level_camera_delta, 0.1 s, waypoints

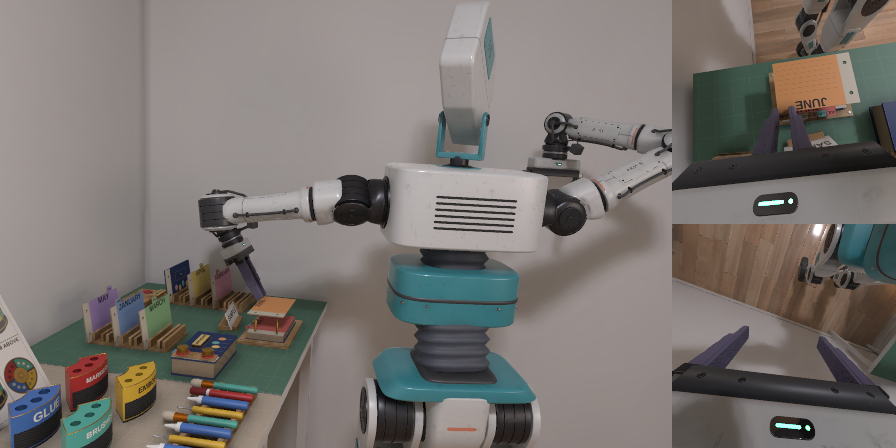R 601 186 1358, 0 100 0, -100 0 -7, 128. L -196 470 1395, 49 87 -7, -14 -1 -99, 18. Base. Camera 561, 1 17 98, 100 -6 0

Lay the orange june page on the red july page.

R501500500 L500504500501500501482 B500500500
